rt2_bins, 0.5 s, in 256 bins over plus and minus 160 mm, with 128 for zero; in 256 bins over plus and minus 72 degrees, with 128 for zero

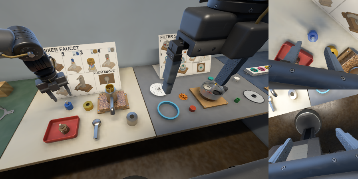R 268 -169 392, 0 0 -100, 0 -100 0, 110. L 576 269 109, 1 0 -100, 39 -92 0, 59. Base. Camera 130 -16 541, 69 -14 -71, -20 -98 0

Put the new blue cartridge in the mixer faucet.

0 128 128 128 128 128 128 0 131 133 81 128 128 127 119 128 128 128
